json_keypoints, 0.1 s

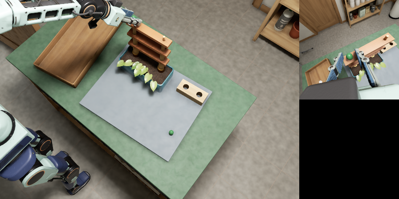R 697 -119 374, 65 -12 -75, -17 -98 0, 44. Base. Camera 181 -638 1276, 29 24 -93, 64 -76 0
{"arm": {"points": [618.2, -105.4, 464.3, 702.1, -87.9, 374.4, 691.0, -150.8, 374.5]}, "base": [0.0, 0.0, 0.000]}

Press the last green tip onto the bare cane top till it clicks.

{"arm": {"points": [617.5, -105.3, 465.0, 701.8, -85.8, 375.1, 689.9, -152.8, 375.2]}, "base": [-0.1, 0.0, 0.000]}
